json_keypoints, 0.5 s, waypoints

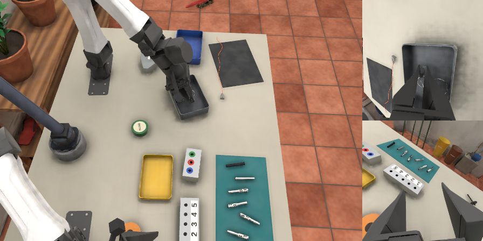R 289 -322 123, 87 26 -42, 46 -73 50, 75. L 377 147 35, 50 -6 -86, -86 -7 -50, 13. Camera 333 -474 853, 1 55 -83, 100 -2 0
{"right": {"points": [185.0, -353.2, 173.3, 267.6, -287.0, 99.5, 311.3, -356.7, 147.1]}, "left": {"points": [316.4, 155.2, 138.1, 362.7, 146.3, 26.5, 391.1, 148.5, 43.0]}}

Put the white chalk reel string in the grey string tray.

{"right": {"points": [185.0, -353.3, 173.3, 267.6, -287.2, 99.4, 311.3, -356.9, 147.0]}, "left": {"points": [316.2, 155.2, 128.3, 367.0, 146.6, 19.3, 386.7, 148.2, 30.8]}}
